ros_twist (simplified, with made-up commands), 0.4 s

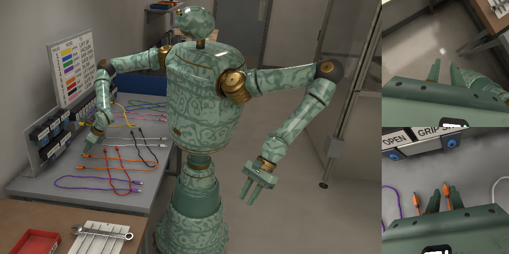R 482 -280 48, 37 -34 -86, -67 -74 0, 26. L 190 480 153, 50 0 -87, -1 -100 0, 25. Base. Camera 822 942 827, -55 -69 -47, -80 60 5

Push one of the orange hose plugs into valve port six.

right_twist: {linear: {x: 0.005, y: -0.004, z: -0.069}, angular: {x: 0.00, y: 0.01, z: 0.00}}
right_gripper: {position: 0.026}
left_twist: {linear: {x: 0.000, y: 0.000, z: 0.000}, angular: {x: 0.00, y: 0.00, z: 0.00}}
left_gripper: {position: 0.025}
cmd_vel: {linear: {x: 0.000, y: 0.000}, angular: {z: 0.000}}
